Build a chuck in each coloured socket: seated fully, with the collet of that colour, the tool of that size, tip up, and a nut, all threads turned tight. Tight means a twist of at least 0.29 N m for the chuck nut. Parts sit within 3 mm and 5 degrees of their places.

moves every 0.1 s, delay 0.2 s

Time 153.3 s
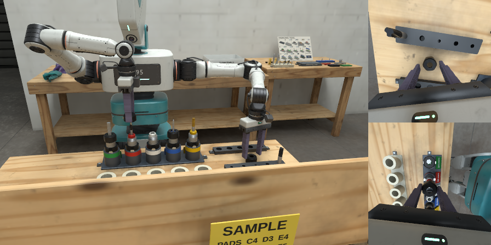C522 R447604498500600500499500600050e373526497 L573647504500600500410500456065e582569578

R500534500 L500506501500500500460
R500529500 L500502500500500500460
R500521500 L500501500500500500460
R500514500 L500500500500500500460
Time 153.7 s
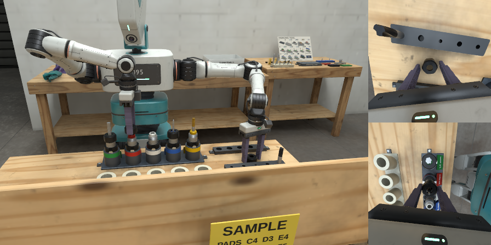C522 R447618498500600500498500600050e374531493 L573651504500600500410500456062e582569577

R500509500 L500500501500500500490
L500500500500500500490
R499504500 L500500500500500500490
hold
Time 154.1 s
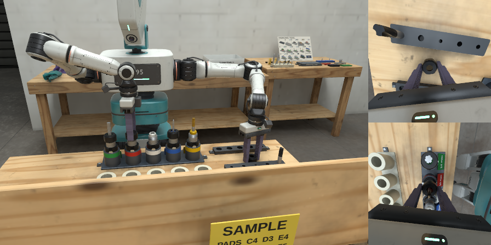C522 R447621498500600500499500600050e375532492 L573651504500600500410500456049e582569577

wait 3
R499504500500521500500 L500496500
R499504500500542500500e505488506 L499491500500499500500
R499504500500549500500e506485508 L497479499500493500500
R499504500500550500500e506487508 L493468500500487500500
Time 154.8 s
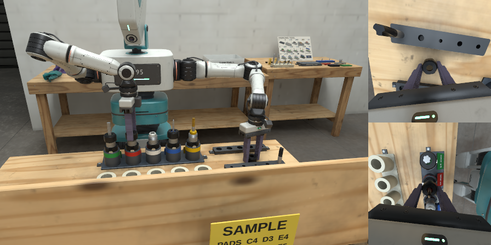C522 R447621498500600500520500598050e376530494 L573650504500600500410500456049e582569578

R499504501500551500500e506487508 L483465500500483500500
R499504501500551500500e507486509 L474467501500482500500
R499504501500550500500e508485510 L468468502500482500500
R500504501500550500500e509485510 L465470503501481501500
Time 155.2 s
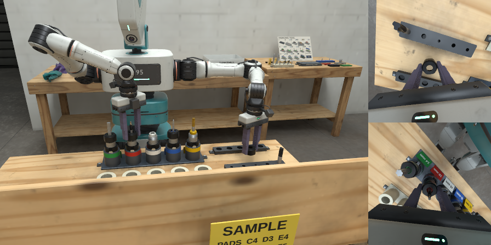C522 R447621498500600500582500557050e378523498 L568637504500600500421500438049e582568578

R500504501500550500500e510485511 L464471503501481501500
R500504501500550500500e511485513 L464471502500481500500e499488486
R500504501500550500500e512485514 L464471502500481500500
R500504501500550499500e513484515 L464470502500481501500
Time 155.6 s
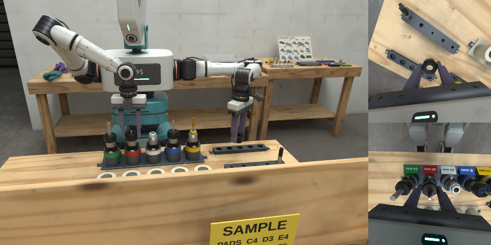C522 R447621498500600500599500486050e382517503 L552623506500600500442500419049e581564573

R501504501500550499500 L464471502500481501500
R501504501500547500500 L464471503500480501500
R501504501500530500500 L464472503501480501500
L464473502500481501500
